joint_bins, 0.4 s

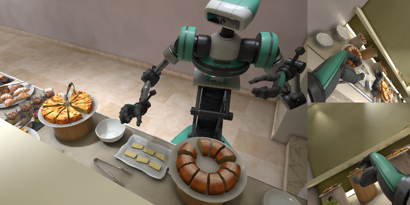R joints 12 40 -4 102 85 22 11, 628 -347 244, 90 44 4, 33 -73 60, 19, tips 15 23 124, 15 70 125, 6 44 74, -10 40 66, -21 39 59. L joints 27 37 5 142 64 -70 103, 449 101 364, 19 -97 -12, -93 -22 29, 28, tips 15 -25 124, 24 -69 125, 7 -69 125, -10 -40 66, -21 -39 60. Torso joints 203. Camera 1218 -126 809, -78 -18 -60, -23 97 0

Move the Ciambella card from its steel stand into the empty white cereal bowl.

154 163 93 107 104 97 177 50 128 128 128 128 128 128 128 128 128 128 128 128 128 128 128 128 128 128 128 128 128 128 75 128 128 128 128 128 128 128 128 128 128 128 128 128 128 128 128
